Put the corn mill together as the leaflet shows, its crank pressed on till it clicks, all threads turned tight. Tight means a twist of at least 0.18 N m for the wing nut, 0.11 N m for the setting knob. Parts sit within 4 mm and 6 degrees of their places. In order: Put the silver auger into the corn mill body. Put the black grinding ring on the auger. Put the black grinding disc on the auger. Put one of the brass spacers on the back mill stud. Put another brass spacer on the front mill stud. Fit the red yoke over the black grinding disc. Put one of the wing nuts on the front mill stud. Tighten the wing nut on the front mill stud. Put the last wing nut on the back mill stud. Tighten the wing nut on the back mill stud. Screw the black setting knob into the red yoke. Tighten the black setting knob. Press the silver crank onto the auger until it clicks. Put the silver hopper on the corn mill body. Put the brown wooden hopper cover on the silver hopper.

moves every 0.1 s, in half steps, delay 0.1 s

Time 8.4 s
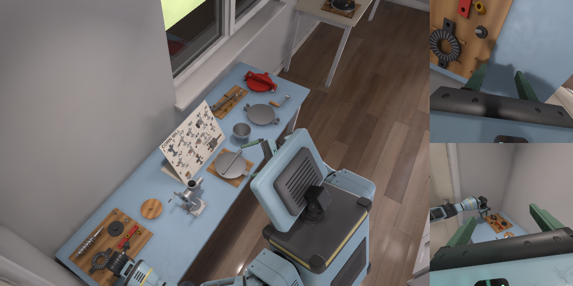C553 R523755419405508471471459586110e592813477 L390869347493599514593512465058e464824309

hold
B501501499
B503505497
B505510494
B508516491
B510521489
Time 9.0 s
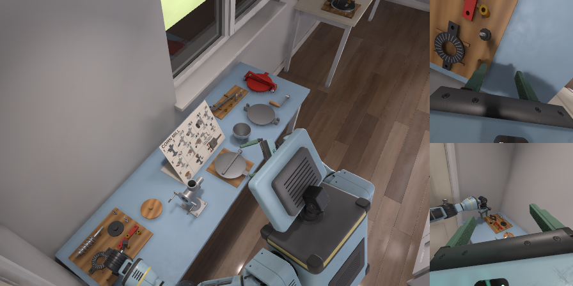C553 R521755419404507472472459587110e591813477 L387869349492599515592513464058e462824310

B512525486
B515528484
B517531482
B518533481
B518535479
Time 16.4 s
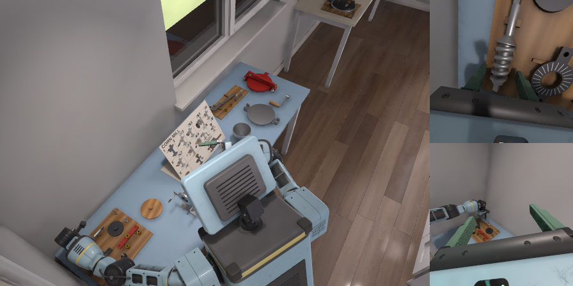C553 R477755422401508493491459591110e558813463 L327883379497599516583512445058e397824333

L497518501
L497512501
hold
L500502500
hold
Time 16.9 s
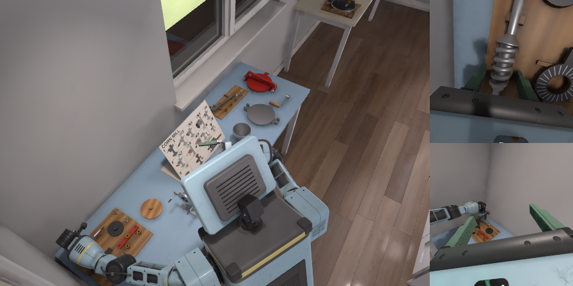C553 R477755422401508493491459591110e558813463 L327887379497599517583512445058e397824337

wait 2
L500500500501500498460
L500500500501500498460
L499500502500500500460
L500500500500500500460
hold
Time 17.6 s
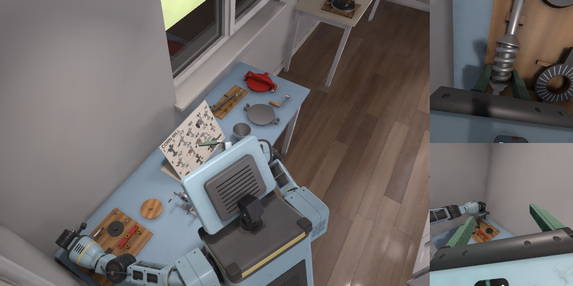C553 R477755422401508493491459591110e558813463 L327887379497599517583512445039e397824337

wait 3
L500494500
L500488500
L499472502
L504456502502500501500
L510442502506500502500
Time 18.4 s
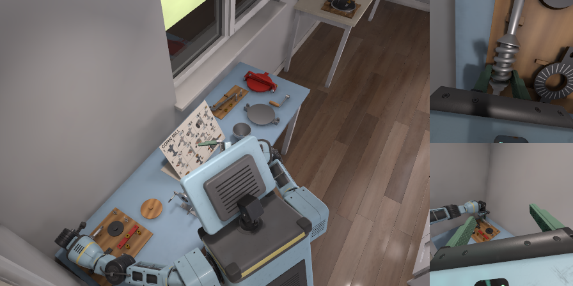C553 R477755422401508493490459591110e558813463 L327884379497599516583512445038e397824336

L515444500506500502500
L517456501508502501500
L517472501
L511484500504502500500
hold
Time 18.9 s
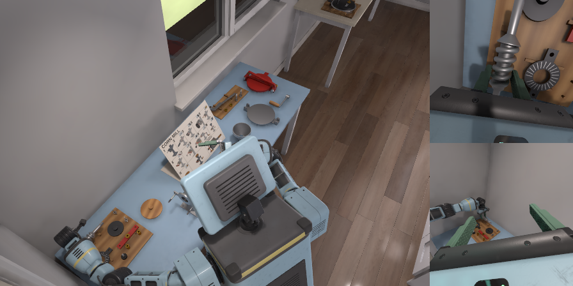C553 R477755422401508493490459591110e558813463 L330873379495598521582515445038e396825324

L502496501
hold
hold
hold
B500498501
B501494502
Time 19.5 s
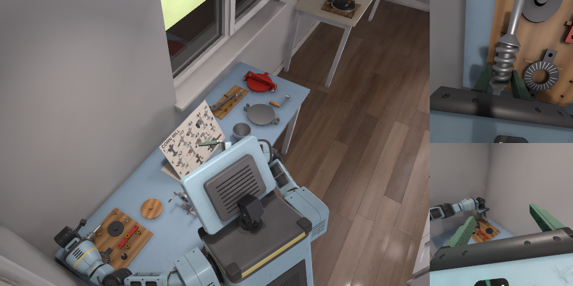C553 R477755422401508493490459591110e558813463 L331873379495598521582516445038e396825323

B501490504
B502486506
B502482507
B503478508
B504475510
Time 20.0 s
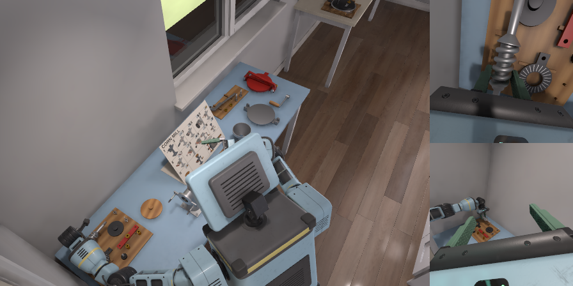C553 R480755424401508491489459591110e560813467 L334873379495598521583516446038e401825325

B504472511
B504470512
B504467513
B505465515
B505463515
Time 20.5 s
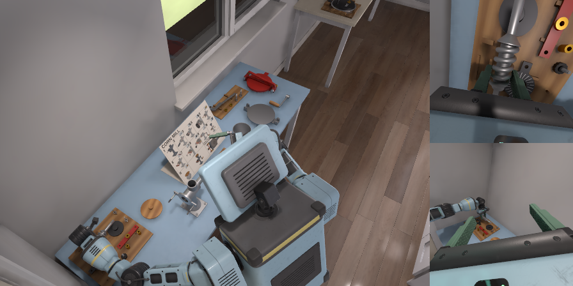C553 R490755433401508487485459590110e567813478 L346873381494598521585516450038e414825329

B505462515
B506462515
B506462515
B505462516
B505462515
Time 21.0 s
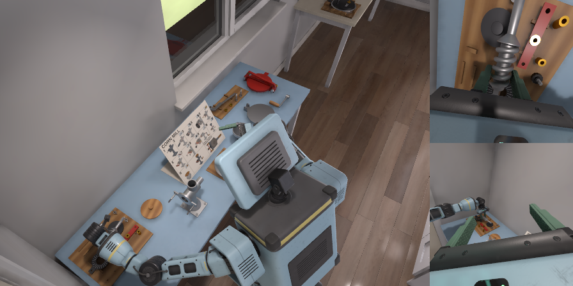C553 R500755443402508481480459589110e574813493 L360873384493598521588516455038e430825335

B505463515
B505465514
B505467513
B504469512
B504472512
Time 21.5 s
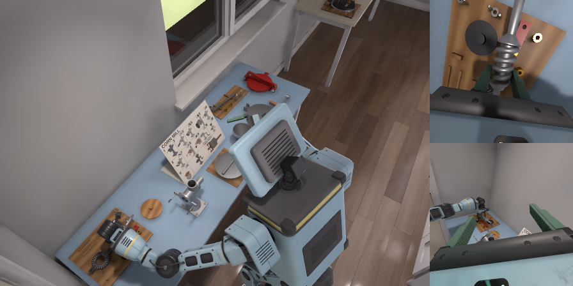C553 R510755454403508476475459588110e581813507 L373873387492598520590516460038e446825342

B503475510
B503478509
B502482507
B502486506
B502490504
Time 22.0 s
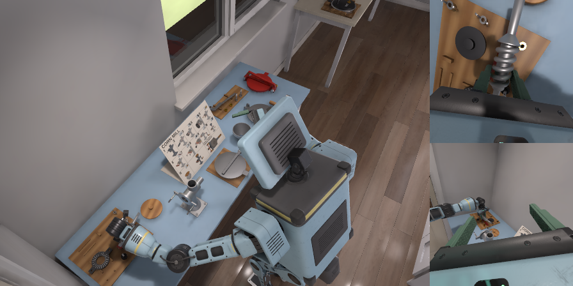C553 R516755461404508473472459587110e585813517 L381873389491598520591516463038e456825347

B501494503
hold
hold
hold
hold
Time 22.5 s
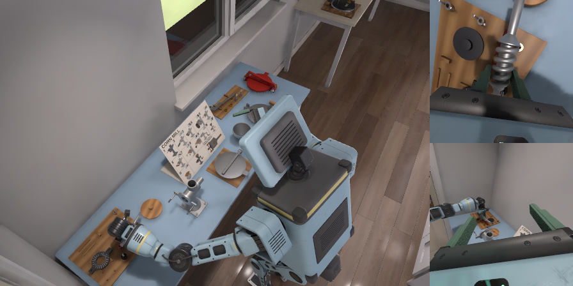C553 R516755461404508472471459587110e586813519 L382873389491598520592516463038e458825348

hold
hold
hold
L503494499
L509484499504502502500
L519470502507502503500
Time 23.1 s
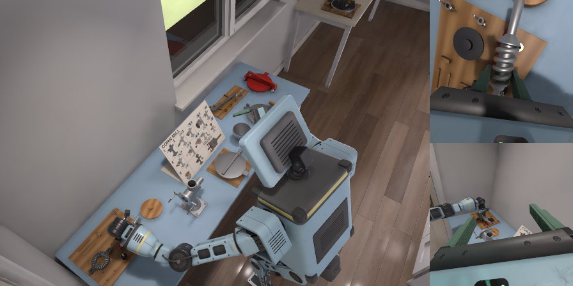C553 R516755462404508472471459587110e586813519 L382873389491598520592516463038e458825348

L533450503510504507500
L546434509513508510500
L556424515513508510500
L560420522513508510500
L564420523511510511500
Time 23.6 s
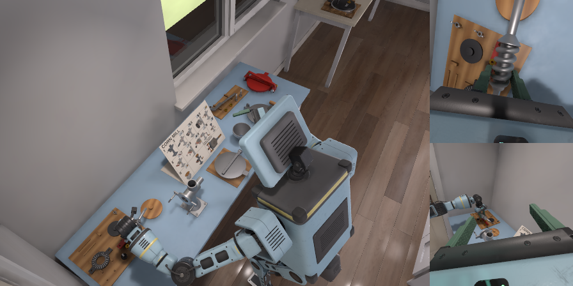C553 R516755461404508472471459587110e586813519 L390862390486595527589525461038e462824332

L566422524509510510500
L570426524507508509500e514468458
L574432521504508511500e515468461
L579440519502506512500
L584448517500506511500
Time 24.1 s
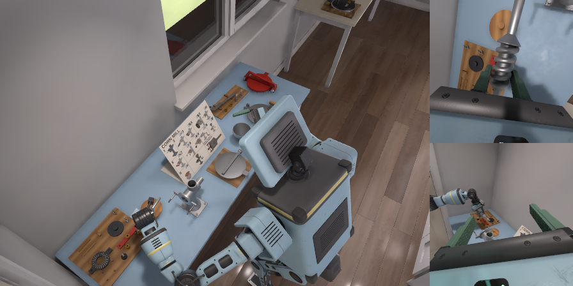C553 R516755462404508472471459587110e586813519 L410841396478591535582537456038e466816319

L586460513498506510500e518450464
L582472511496506509500e511478479
L565482506497502507500e508500492
L542492503496500505500e503506497
L517488501e501498498
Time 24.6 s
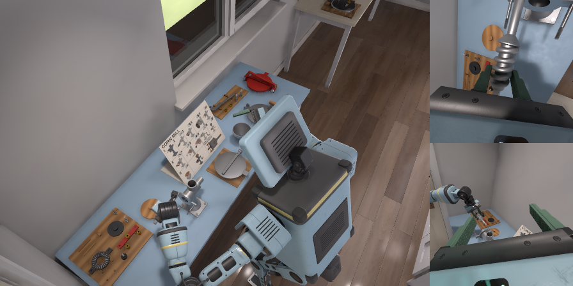C553 R516755462404508472471460587110e586813519 L431833399471590533576542450038e470808312

Le498502499
L500496500
L500494500
hold
hold
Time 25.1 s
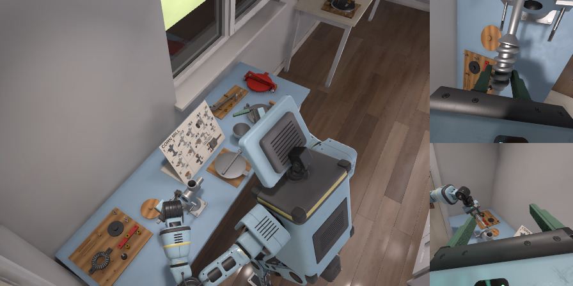C553 R516755461404508472471459587110e585813520 L433832399470590532575543450038e470808311

hold
L501510498
L501526498
L500548496
L500562496
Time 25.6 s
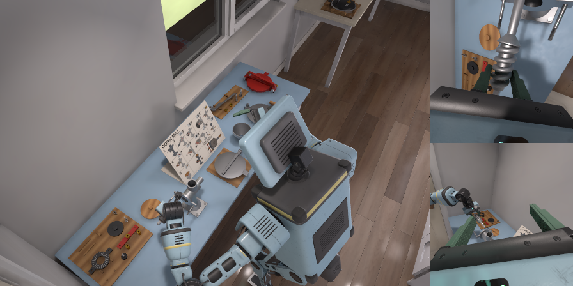C553 R516755462404508472471459587110e586813520 L434835399470590532575543450038e470811311

L504566500499502502500
L511554509
L521534527
L528516540e485502524
L533502549
